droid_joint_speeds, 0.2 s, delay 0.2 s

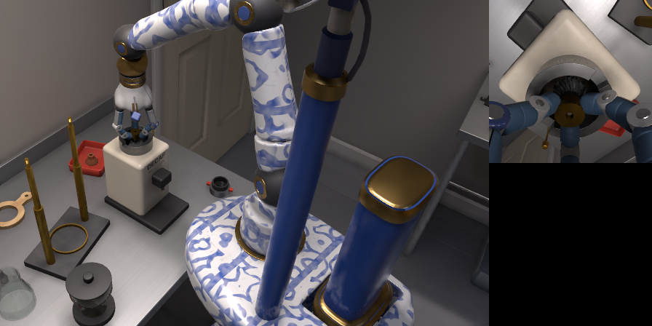R joints 19 20 30 109 -13 54 -8, 477 43 252, 0 -1 -100, 91 42 0, 19, tips 0 -19 146, 15 9 146, -15 8 146. Torso joints 581. Base. Camera -325 655 1073, 44 -60 -67, -74 -67 11

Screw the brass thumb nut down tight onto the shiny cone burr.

[-0.36, -0.04, -0.43, -0.01, 0.16, -0.01, 1.95, 0.97, 0.000, 0.000, 0.000, 0.000, 0.000, 0.000, 0.000, 0.000, 0.000, 0.000, 0.000, 0.000, 0.00]
